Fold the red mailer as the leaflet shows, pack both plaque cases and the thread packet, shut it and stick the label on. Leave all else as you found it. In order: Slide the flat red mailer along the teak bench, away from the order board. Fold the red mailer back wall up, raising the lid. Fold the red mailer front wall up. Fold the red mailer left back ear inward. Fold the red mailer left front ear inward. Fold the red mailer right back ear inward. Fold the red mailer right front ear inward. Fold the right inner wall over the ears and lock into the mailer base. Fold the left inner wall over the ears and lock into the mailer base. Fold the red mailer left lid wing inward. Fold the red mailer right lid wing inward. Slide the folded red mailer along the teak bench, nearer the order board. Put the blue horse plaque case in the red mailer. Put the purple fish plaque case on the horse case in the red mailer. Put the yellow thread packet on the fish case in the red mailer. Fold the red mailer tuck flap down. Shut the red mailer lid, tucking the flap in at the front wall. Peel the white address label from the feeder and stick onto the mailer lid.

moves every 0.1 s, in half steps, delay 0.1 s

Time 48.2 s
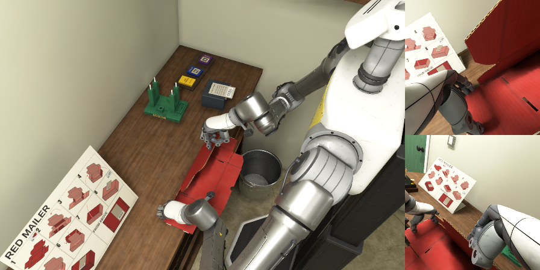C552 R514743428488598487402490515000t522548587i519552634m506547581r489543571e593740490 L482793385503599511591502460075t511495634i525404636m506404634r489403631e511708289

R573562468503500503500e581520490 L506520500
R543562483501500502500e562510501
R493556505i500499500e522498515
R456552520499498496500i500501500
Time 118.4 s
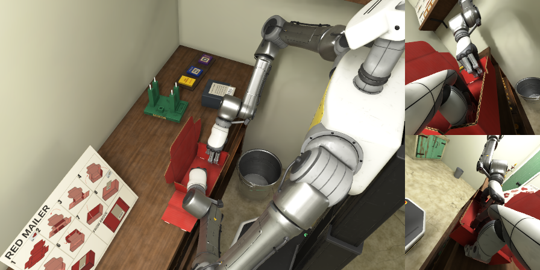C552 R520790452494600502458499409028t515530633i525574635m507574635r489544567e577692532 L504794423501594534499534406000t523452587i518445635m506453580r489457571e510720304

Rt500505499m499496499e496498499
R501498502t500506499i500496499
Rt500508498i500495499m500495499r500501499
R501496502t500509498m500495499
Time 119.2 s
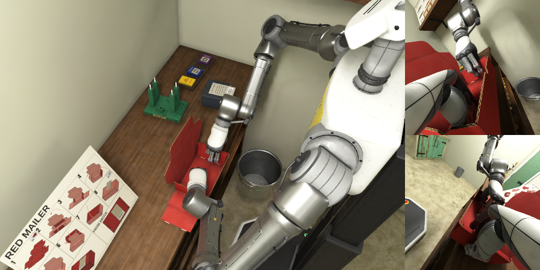C552 R520789452495600502458500409021t516532633i526570635m507569634r489545566e576692532 L504794423501594534499534406000t523452587i518445635m506453580r489457571e510720304

Rt500516496m500494499r500500499
Rt500518495i500495499m500494498r500500499
Rt500519494i500495499r500500499
Rt500520493i500494499m499494498r500501499
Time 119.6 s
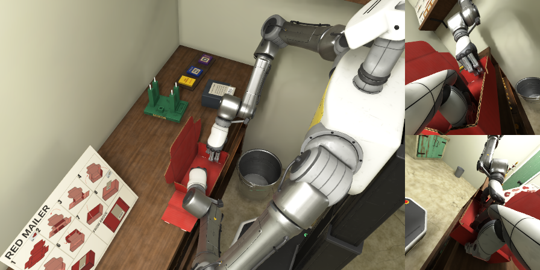C552 R520789452495600503458500409014t516535633i525565634m507565634r489545565e576692532 L504794423500594534499534406000t523452587i518446635m506453580r489457571e510720304

R499494496t500521493i499494499m499493498r500501499
R499492496t500522492r500501499
R499492496t501524491i499493498m500492497r500500499 Li498489502
Rt501526490i499492497m500491496r500500499
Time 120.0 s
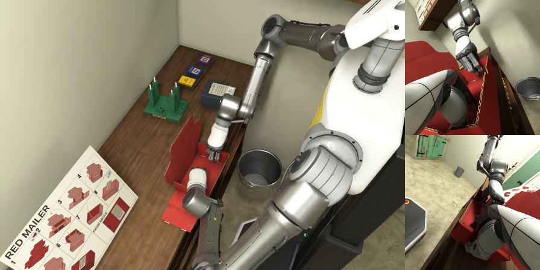C552 R520789452496600503458501409011t516536633i525563634m506563634r489546563e576692532 L504794423501594534499534406000t523452587i518446635m506453580r489457571e510720304

Rt501526490r500500499
Rt501527489i499493498m499492497r500500499
Rt501528488r500501499
Rt501529487i499494498m499493497r500501499
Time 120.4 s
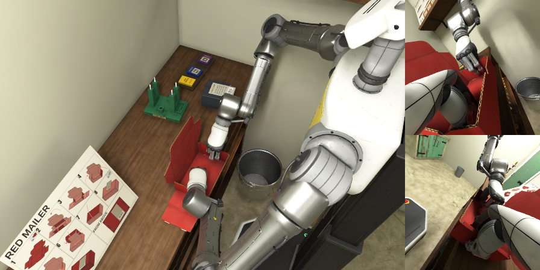C552 R520789453496600503458501409005t517538633i525559633m507559633r489546562e576691533 L504794423500594534499534406000t523452587i518446635m506453580r489457571e510720304

R497490492t501531486i499494498m500492497r500501499 Li498488502
R497488492t501531486r500500499 Li498488502
R497488491t500531486
R497488491t500531486r500500499
Rt500531486
Rt500531486
Rt500531486
R497494491t498525490i499496499m499495498
R497502491t498522491i500498499m499496498
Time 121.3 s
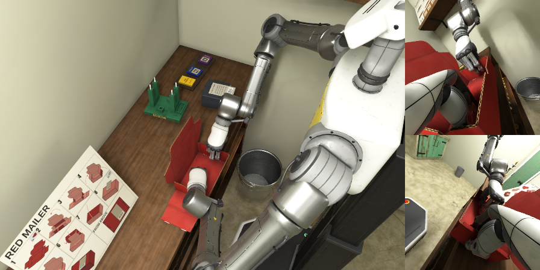C552 R520789453496600503458501409004t517538634i525559634m507559634r489547560e576691533 L504794423501594534499534406000t523452587i518446635m506453580r489457571e510720304

R497512492t497520492i500499500m500498499
R497522492t497519493i500501500m500499499
R497530492t501517495i499497499m500496498 Li498488502
R497530492t501516495m499497498 Li498488502
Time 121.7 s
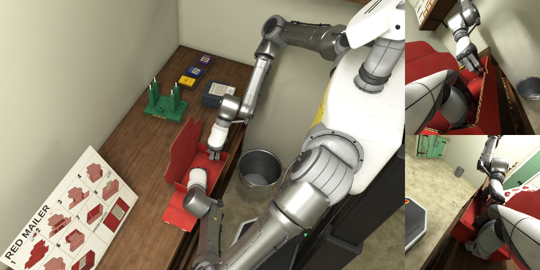C552 R520790453495600503458500409005t516537633i525559634m507558633r489547559e576692532 L504794423500594534499534406000t523452587i518446635m506453580r489457571e510720304

R501534496t502517495m500498499
R501536497t502518495
Rt502518495i500501500 Li498489502
R504534499t502518495
